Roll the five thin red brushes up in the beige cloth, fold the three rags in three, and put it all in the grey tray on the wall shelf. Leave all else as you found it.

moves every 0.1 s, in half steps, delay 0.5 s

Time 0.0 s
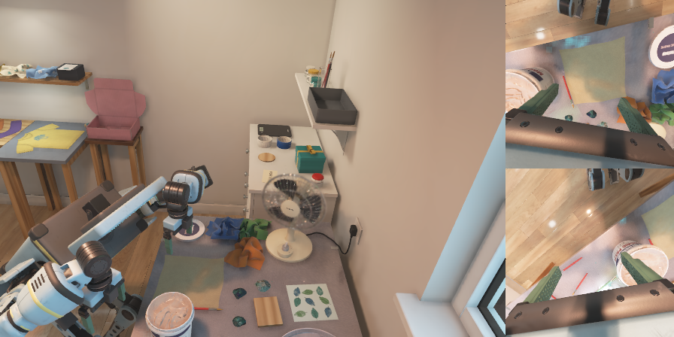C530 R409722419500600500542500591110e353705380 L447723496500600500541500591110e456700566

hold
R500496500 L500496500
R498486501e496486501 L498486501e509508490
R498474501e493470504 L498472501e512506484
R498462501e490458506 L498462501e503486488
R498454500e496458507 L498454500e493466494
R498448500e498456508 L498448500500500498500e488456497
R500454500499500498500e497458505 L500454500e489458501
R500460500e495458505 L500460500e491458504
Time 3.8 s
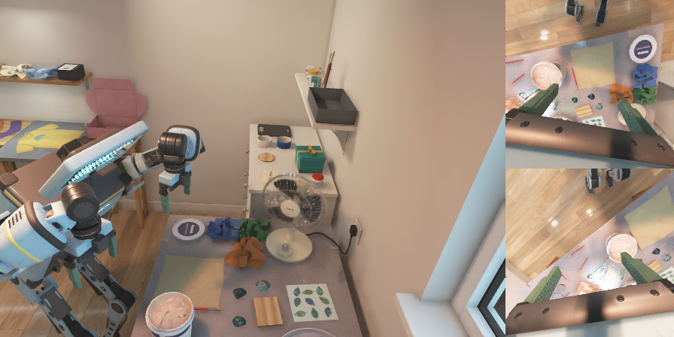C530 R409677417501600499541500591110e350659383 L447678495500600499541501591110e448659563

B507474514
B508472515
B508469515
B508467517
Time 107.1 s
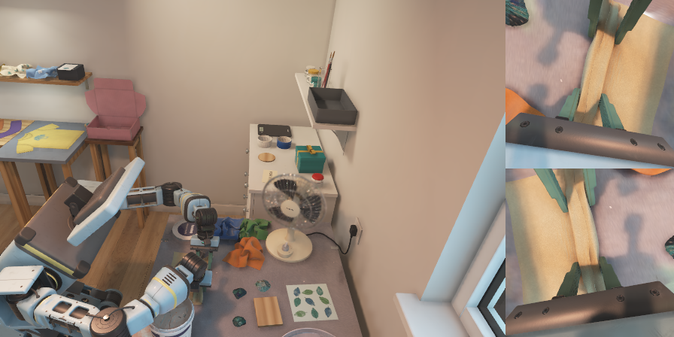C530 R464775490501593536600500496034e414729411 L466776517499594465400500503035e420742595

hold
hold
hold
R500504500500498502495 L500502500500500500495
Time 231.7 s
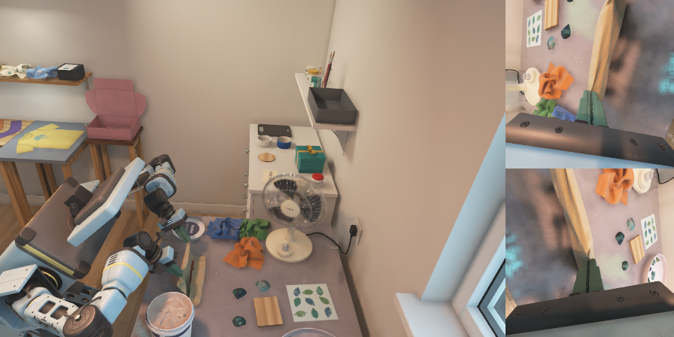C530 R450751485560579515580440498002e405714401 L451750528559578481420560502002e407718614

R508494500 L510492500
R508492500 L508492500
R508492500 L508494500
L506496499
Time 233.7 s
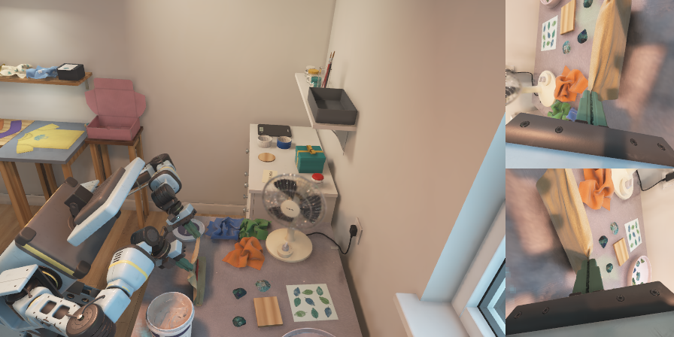C530 R458743485564575516576436497002e406715402 L459744528563576481423564502002e408716612

hold
hold
R498500500 L498500500
R488508499500500502500 L485508501
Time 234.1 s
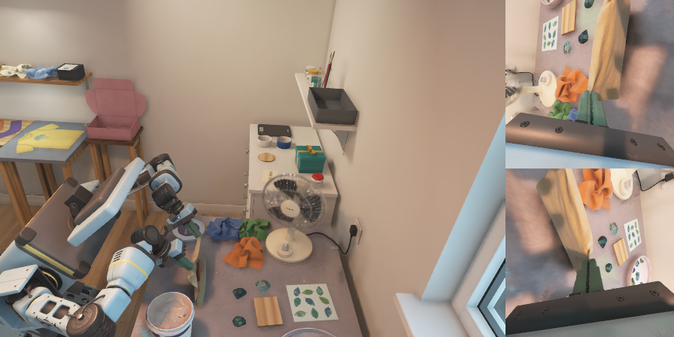C530 R458742485564575516577436497002e406715402 L460743528563575481423564502002e408715612

R477518501499500504500 L471516501501500504500
R469522501501500504500 L465520502
R465522502501500506500 L462522503501500506500
R460524503500500510500 L456524502501500511500
R454526503500500516500 L452526503500500516500e495496505
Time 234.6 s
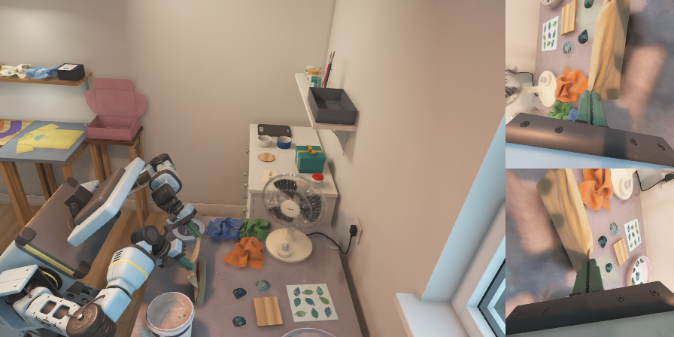C530 R457743485563576515577436498002e406715402 L459744528563575481423564502002e408716612

R451528500502500519500 L452528501500500518500
R451530500502500519500 L452528503501500521500
R454536503501500521500 L454532501501500521500
R458538502501500523500e502510499 L458536502501500523500
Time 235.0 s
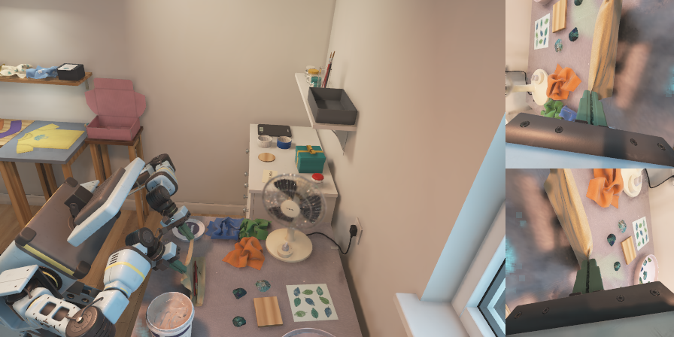C530 R450748485560579515580440498002e406716401 L450749528559579481420560502002e407717614

R460540503500500525500e504510501 L463538501500500525500
R465540502500500525500 L465538502500500525500
R471542501501500523500 L471538501502500523500
R477542501501500523500 L477536501502500523500
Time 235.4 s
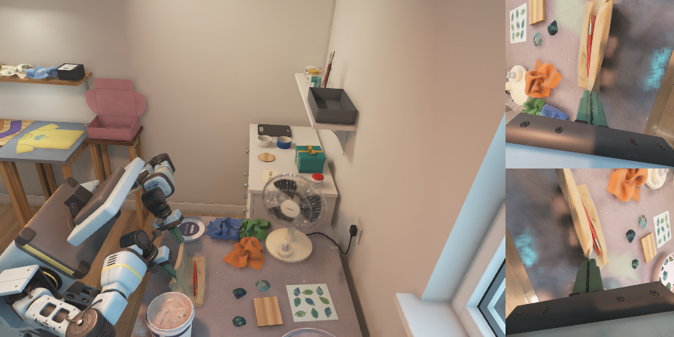C530 R439754486548586516588452497002e406718401 L440755528547586481412548502002e407717614

R482538500500500525500 L484532500501500523500
R485536501502500525500 L485528501501500523500
R489530501502500519500 L489522501499500520500
R492526500501500515500 L494516501500500516500
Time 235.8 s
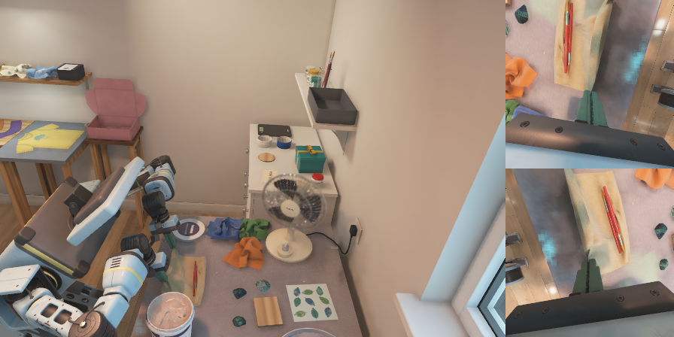C530 R432763486532593516595468497002e407722401 L433763529531593482405532503002e408720615

R494522501501500515500 L496512499501500515500
R496518499501500515500 L496510499501502513500
R498510500 L498506500500500508500
hold
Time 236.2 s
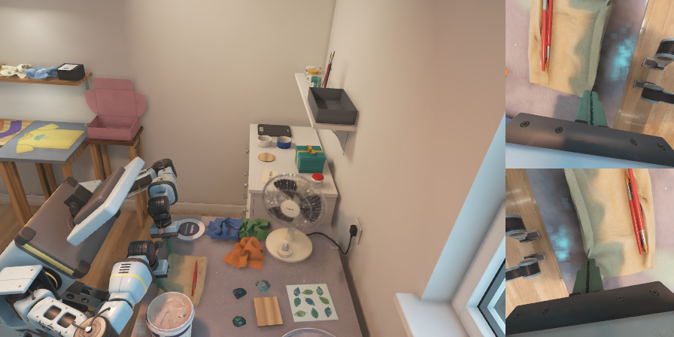C530 R429771486516597517599484497002e409727401 L429769529515597482401516503002e409724614

L500500500500500500500
hold
Re499492498
Re494472499 Le500494498
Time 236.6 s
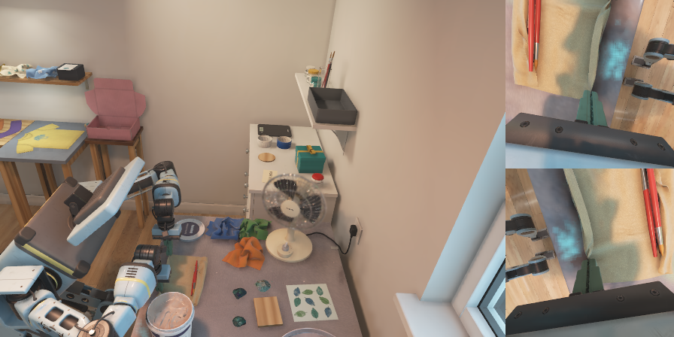C530 R428774486507598517600493497002e409730401 L429771529506598482400507503002e410726613

Re490456498
Re489448501
Re487448503
Re486446507
